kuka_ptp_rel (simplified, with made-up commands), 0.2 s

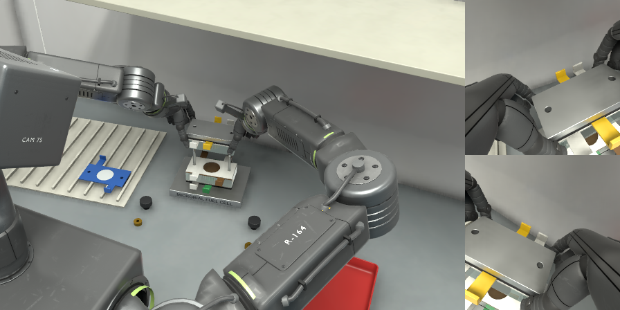R joints 106 31 -109 85 90 -41 55, 630 -51 941, -7 36 -93, 99 17 -1, 34, tips 12 8 105, 12 72 105, 5 37 53, -9 35 47, -18 35 43. L joints 110 30 -113 96 68 -50 96, 613 46 943, 7 -37 -93, -98 -17 0, 36, tips 13 -5 106, 12 -69 105, 5 -38 53, -8 -36 47, -18 -35 43. Torso joints 617. Base. Camera -169 -349 1575, 74 27 -62, 38 -92 4

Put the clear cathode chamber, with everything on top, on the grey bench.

R: PTP_REL {A1 0.94, A2 1.54, A3 -0.44, A4 3.24, A5 -1.52, A6 -0.10, A7 2.32}
R: GRIP(18.6)
L: PTP_REL {A1 0.47, A2 0.57, A3 0.11, A4 2.47, A5 -1.08, A6 -0.97, A7 1.99}
L: GRIP(20.8)
